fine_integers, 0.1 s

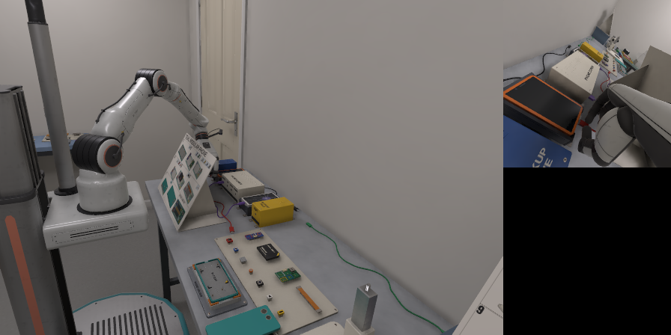R 543 308 33, 1 -2 -100, -4 -100 2, 0, tips 24 52 154, 26 80 156, 9 64 89, -15 61 79, -31 59 72. Base. Camera 96 -1029 590, 42 84 -33, 90 -44 4
54261,30847,3289,31250,-609,221,0,2388,5173,15394,2596,7972,15582,923,6383,8923,-1460,6112,7935,-3111,5942,7196,0,0,0

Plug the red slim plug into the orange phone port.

53839,30867,3280,31250,-612,203,44,2528,6166,14977,2795,6968,14988,924,6387,8916,-1496,6159,7897,-3014,5870,7284,13,2,0
